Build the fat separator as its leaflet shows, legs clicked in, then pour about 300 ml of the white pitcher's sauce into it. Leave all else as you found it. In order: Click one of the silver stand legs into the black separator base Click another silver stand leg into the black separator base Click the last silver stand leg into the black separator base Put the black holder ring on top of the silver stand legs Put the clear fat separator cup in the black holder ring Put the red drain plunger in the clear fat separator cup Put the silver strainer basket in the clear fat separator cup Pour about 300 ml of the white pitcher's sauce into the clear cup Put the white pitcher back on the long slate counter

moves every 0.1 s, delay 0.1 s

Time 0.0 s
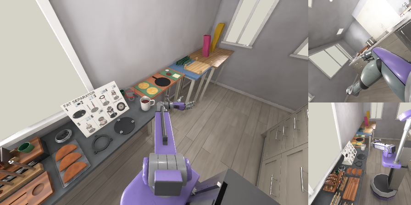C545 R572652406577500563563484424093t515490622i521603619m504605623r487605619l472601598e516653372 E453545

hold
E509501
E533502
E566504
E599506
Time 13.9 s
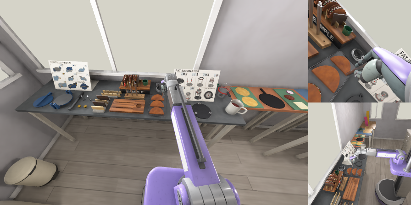C549 R529660418500600500487500599006t515537622i523559622m506558623r492529566l483531558e541612365 E505548

R556503480500508500500
R556503480500508499500
R556503480500507499500
R556503480500507499500
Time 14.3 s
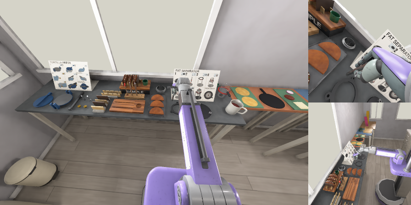C549 R552661410500600500498500600006t515537622i523559622m506558623r492529566l483531558e558614357 E505548

R556502479500507499500
R556502479499508499500
R557502480499507500500
R557502480499507500500
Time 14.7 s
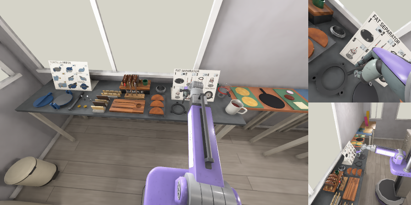C549 R575663403500600500508500600006t515537622i523559622m506558623r492529566l483531558e574615350 E505548

R556502480500507499500
R555501480500506499500
R555501481500506499500
R556501480500506499500
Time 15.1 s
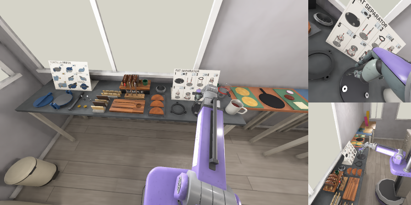C549 R597664395500600500517500599006t515537622i523559622m506558623r492529566l483531558e590616343 E505548

R556501480499505499500
R555501481499504500500
R549502483500504500500
R538503486500503499500
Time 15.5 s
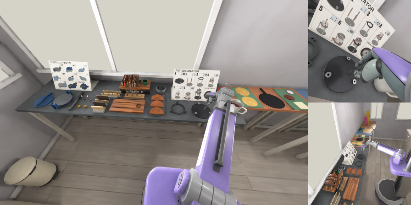C549 R620664388499600499523501597006t515537622i523559622m506558623r492529566l483531558e606616338 E505548

R524502491
R511500496
Rt498507498
R500499499
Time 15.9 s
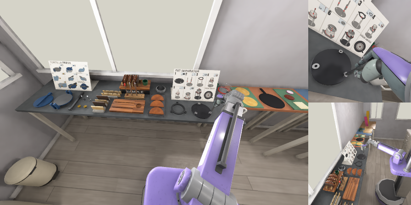C549 R626662386500600499527501596006t515537622i523559622m506558623r492529566l483531558e608613338 E505548

hold
hold
hold
R499499500
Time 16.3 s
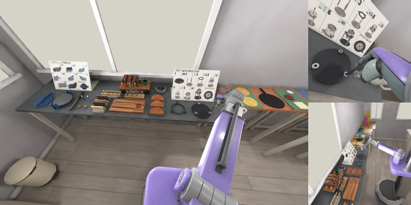C549 R629665385501600499525501597007t515537622i523559622m506558623r492529566l483531558e611617337 E505548

hold
R499500500
hold
hold
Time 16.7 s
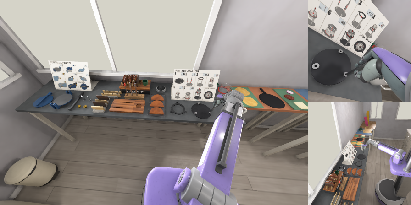C549 R628666385501600499525501597007t515537622i523559622m506558623r492529566l483531558e611617337 E505548

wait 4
R497499500
R495500501
hold
hold
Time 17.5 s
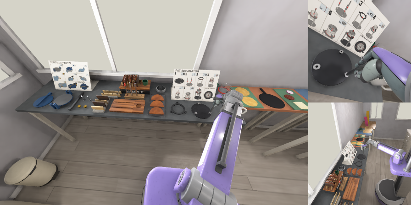C549 R627666386501600499525501597007t515537622i523559622m506558623r492529566l483531558e610617337 E505548

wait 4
R503504501
R505508502
R506510503
R504509502
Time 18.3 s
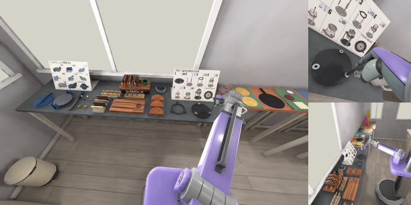C549 R628668386501600499525501597007t515537622i523559622m506558623r492529566l483531558e611619338 E505548

R503507502
R502505501
R501504500
R501503499
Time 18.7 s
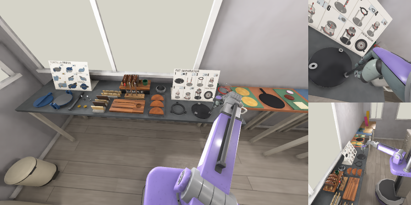C549 R629671387501600499525501597007t515537622i523559622m506558623r492529566l483531558e612622339 E505548

R500503499
R500503499
hold
Rt500507497
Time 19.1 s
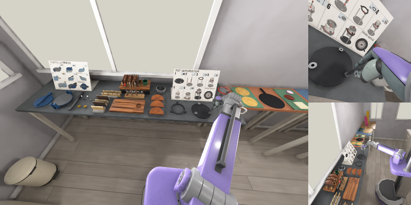C549 R629673387501600499525501597007t515537622i523559622m506558623r492529566l483531558e612623339 E505548

R500499500
hold
hold
R500503499t500511495i500497499m499492496
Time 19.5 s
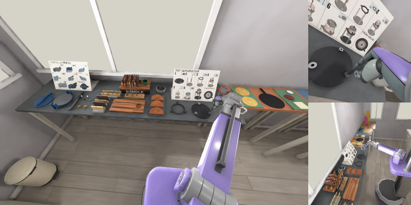C549 R630673387501600499525501597007t515537622i523559622m506558623r492529566l483531558e612623339 E505548

R500506499t500514494i500496499m499490496
R500508499l501500500
R500507499t500514495i499496499m500490496r500500497
R499507500l500500499
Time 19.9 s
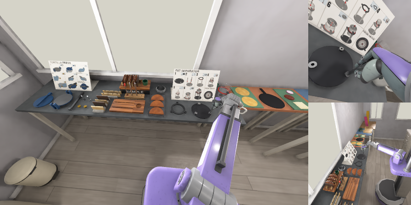C549 R630675387501600499525501597005t515538621i524558622m506558623r492529566l483531558e612625339 E505548

R499506500
R499502500
R499498500
R499496500
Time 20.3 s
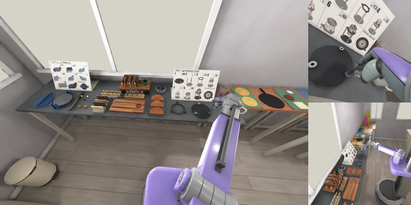C548 R628667390501600499527501596005t515538622i523558622m506558623r492529564l483531556e609617342 E505548

R499495500
hold
hold
R499497500t500511496i500498499m499492496
Rt500504499i500499500m500497499r500500499
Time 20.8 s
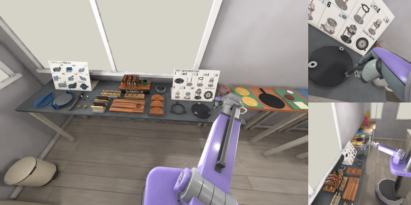C549 R627670388501600499527501596005t515538622i523558622m506558624r492529564l483531556e609620340 E505548

Rt500499500i500501500m500501500r500500501
R499496500r499500500
R499484499t500499499i500501500r500500499
R500470499i500501500m500501499r500500499
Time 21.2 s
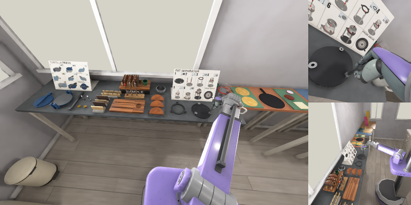C549 R627668388501600499527501596009t515535622i523559622m506560624r492529564l483531557e609618340 E505548

R500457499t500497499i500503500m500502499
R499451500501500500500t500494500i500508501m500507499r500500503l500500503
R493451504504500498500t500491500i500512500m500510499l500500505
R484456509508499496500t500489501i500513501m500511500r499501509l500501510
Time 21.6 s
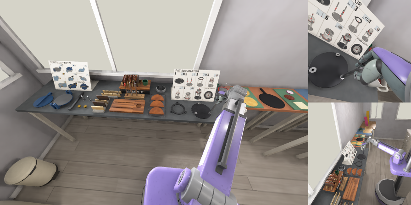C549 R628653388502600501525498597021t515530622i523566623m506567623r492529567l483531559e611607339 E505548

R469468516512498495500t500488500i500512500m500510500l500501506
R456477521515496494500t500489500i500511500m500509500
R449486524516495494500i500506500r500501503l500500505
R446490524516495495500i500502500r500501503l500500505
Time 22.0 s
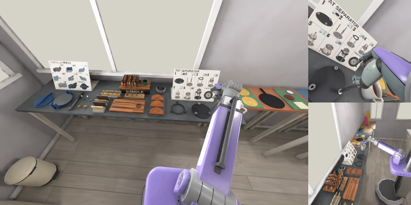C549 R613643396509598520520479596046t515518622i523580623m506578623r492530574l482531565e596605337 E505548

R446494523514495497500i500499500r500501503
R445495522512494499500r499501502l500501502
R445497521509494500500l500501502
R444498520507493501500
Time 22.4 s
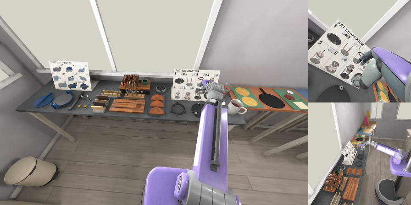C549 R591640406510593536512463592048t515516622i523579623m506579623r491531578l482532570e579608338 E505548

R444499519504493502500
R443499519502493503500
R443500518501493502500
R443500517501492502500
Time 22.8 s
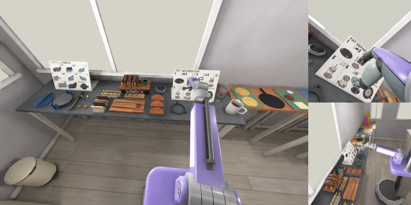C549 R568640413505592540505460592048t515516622i523579623m506579623r491531578l481532570e565609343 E505548

R444501516501492502500
R443502516501492502500
R443503515501493502500
R442503514501493502500
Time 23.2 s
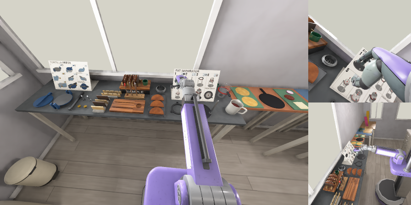C549 R544641420499591541496459591048t515516622i523579623m506579623r491532578l481532570e550610349 E505548

R443503513501492502500
R443503512501492502500
R443503511501493502500
R443503511501493502500
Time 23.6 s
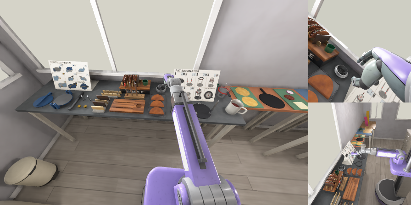C549 R521642425493591542488458590048t515516622i523579623m506579623r491532578l481532570e535611355 E505548

R443503511499493502500
R443503511497493501500
R442503511494494500500
R441503511491494499500
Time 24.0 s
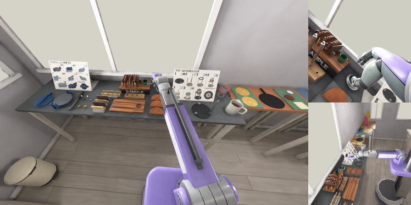C549 R497644429489592537480462590048t515516622i523579623m506579623r491532578l481532570e519611362 E505548

R441501512488495497500
R443501512485495496500
R444500514483495495500
R447499516483496494500
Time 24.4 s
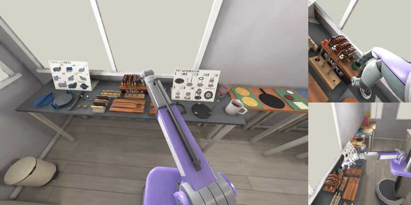C549 R473645433493598517472482594048t515516622i523579623m506579623r491532578l481532570e498605377 E505548

R456499515485497494500
R467499511488498495500
R482499506
hold
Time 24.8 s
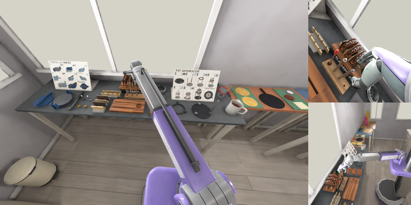C549 R459645438500600500469500595048t515516622i523579623m506579623r491532578l481532570e482599390 E505548

hold
R501498498500500500500
hold
R501499499
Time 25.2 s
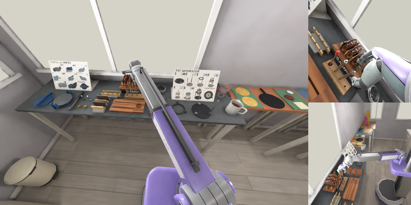C549 R459645437500600500469500595048t515516622i523579623m506579623r491532578l481532570e482599390 E505548

hold
hold
R503498499
hold
hold
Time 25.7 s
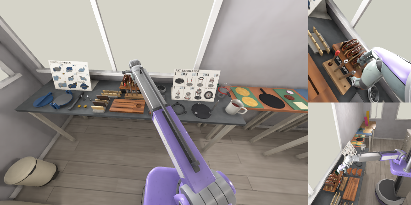C549 R459645438500600500469500595048t515516622i523579623m506579623r491532578l481532570e482599390 E505548

R501499499
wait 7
R501498498
hold
hold
R500498499
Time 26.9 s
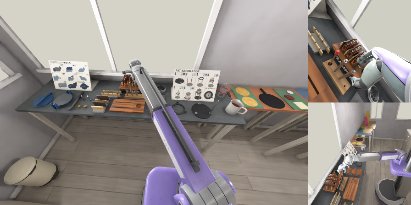C549 R459645437500600500469500595048t515516622i523579623m506579623r491532578l481532570e482599389 E505548

hold
hold
R501510499t500503500i500497500m500497500
R501521499500501500500t500506500i500493500m500493500
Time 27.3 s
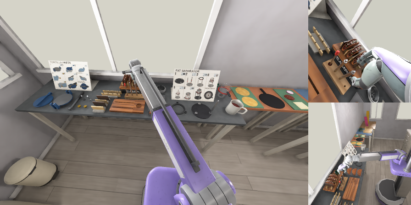C549 R459647437500600500469500595047t515516622i523579623m506579623r491532578l481532570e482600390 E505548

R501528499t500509500i500490500m500490500
R501528499500502501500t500509500i500489500m500489500
R501529499t500508500i500489500m500489500
R501528499500502500500t500509500i500489499m500489500
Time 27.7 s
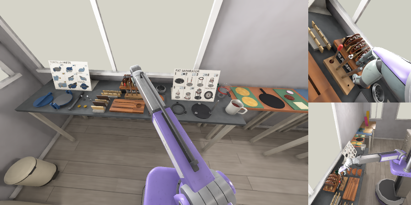C549 R459659437500600500471500596025t515526622i524566623m506566623r491532578l481532570e482611389 E505548

R501528499t500510500i500494499m500495500
R501526499500501500500t500509500i500496499m500495500
R501522499t500504500i500498500
R501516499t500503500i500499500
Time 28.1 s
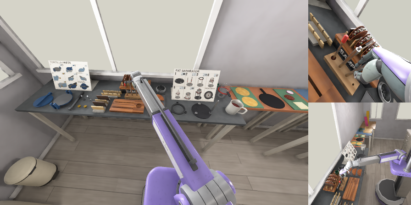C549 R459670438500600499472501596008t515536622i524559622m506559623r491532578l481532570e482620389 E505548

R500509499t500499500m500499500
Rt500501499i500502500
Rt501507497i500499500m500496498r500499499l501500499
R501499499t502513495i499497499m500493497r501499496l502500497
Rt502516494i499494498m500492496l502499496
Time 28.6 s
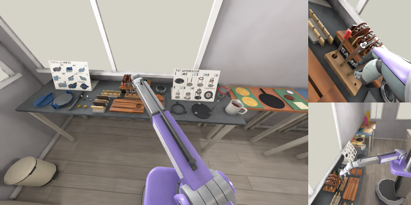C549 R459672438500600500472500596008t515536622i524559622m506558623r491531578l482532570e481622389 E505548

Rr500499496l502499496
Rt501514495m499492497r500499496l502499496
Ri499496499r500499496l501499496
Rr500499496l501499496
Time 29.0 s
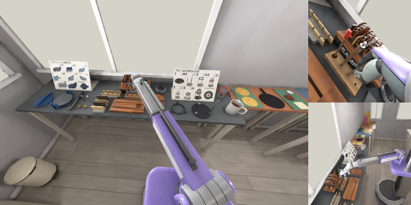C549 R459672438500600499472501596005t515537621i523558622m506558623r492530573l483530564e481622389 E505548

Rr500499496l501500497
Rr500499496l501500497
hold
Rm500492496r500499496l500500498
hold
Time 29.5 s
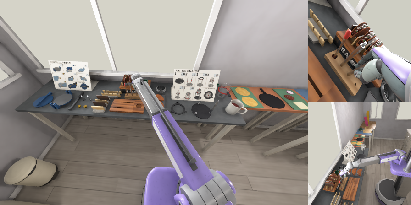C549 R459672438500600499472501596005t515537622i523558622m506558623r492528567l484530558e481622389 E505548

Rr500500496l500501499
R501495499t500511495i500497499m499493497l500501499
R501488499t500510496i500498499m499494497r500500497
R506480498500501500500t500509497i500499500m500495498r500500497
R515475496t500508497
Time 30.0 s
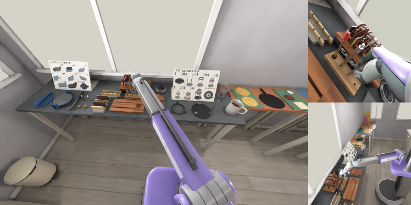C549 R459669437500600499473501596006t515537621i524558622m506558623r492528565l483531557e482619389 E505548

R529475494500502500500t499507498
R543477491500502500500
R553482489500503500500r499501499
R558488487500503500500i500499500l501500501
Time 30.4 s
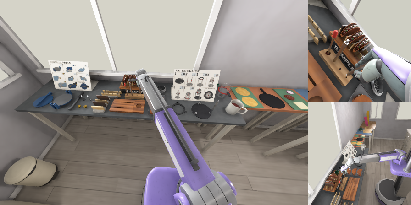C549 R475660435500600499475501597006t515537622i523558622m507558623r492528564l483531557e495612386 E505548

R559494487500504500500t499507498
R559497488500504500500l501500502
R559499488500504500500m499495498
R559501488500504499500
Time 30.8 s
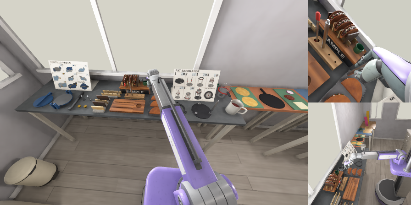C549 R498659430499600500481500598006t515537622i524558622m507558623r492529565l483531557e515611380 E505548

R559502488500505499500
R558502488500505499500
R558502488500505500500
R559503489499505500500
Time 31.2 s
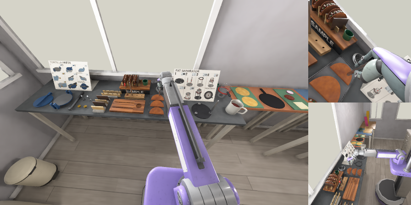C549 R522660426500600500487500599006t515537622i524558622m506558623r492529565l483531557e533612374 E505548

R559503489499505500500
R559504489500505499500
R559503488500505499500
R558503488500505499500
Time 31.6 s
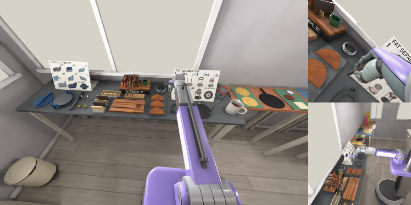C549 R545662422499600500494500600006t515537622i524558622m506558623r492529565l483531557e551614370 E505548

R559502489500505499500
R559502489500505499500
R559502489500505500500
R558502489500504500500
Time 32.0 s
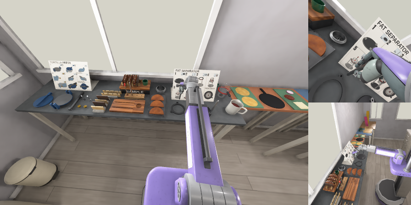C549 R569663419499600500501500600006t515537622i524558622m506558623r492529565l483531557e569615366 E505548

R558501489500504499500
R558500489500504499500
R558501489499504499500
R557501489499503500500
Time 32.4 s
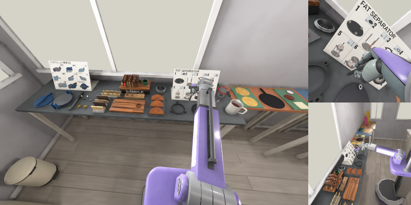C549 R593664415500600499506501600006t515537622i524558622m506558623r492529565l483531557e588616363 E505548

R551502490500503500500
R541502492
R527502495500501499500
R512501497
